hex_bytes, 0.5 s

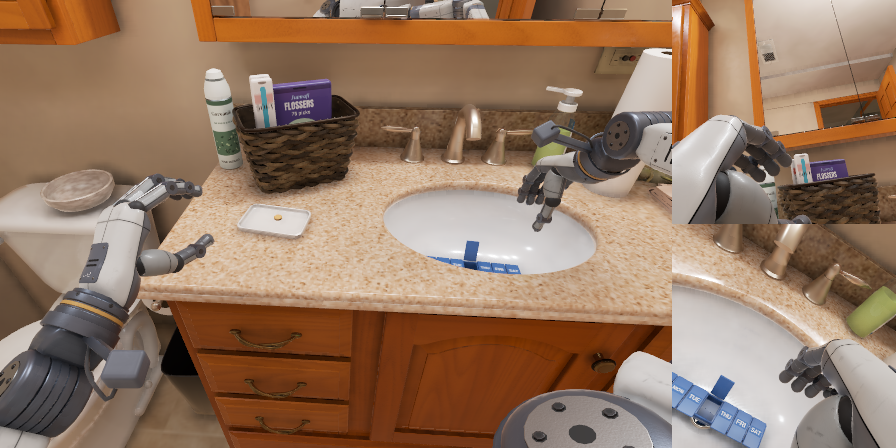R 354 368 529, -13 99 3, 15 -1 99, 67, tips 15 5 124, 21 88 125, 4 88 125, -13 89 121, -28 91 109. L -174 260 358, 47 29 83, 21 88 -42, 47, tips 15 -16 124, 21 -78 125, 4 -78 125, -12 -78 122, -27 -80 109. Head -41 37. Camera 1297, 0 60 80, 100 0 0

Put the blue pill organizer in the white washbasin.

8107C773E8047F78054BB800800800800800800800800800800800800800800800800800800800800800846800800800800800800800800800800800800800800800800800
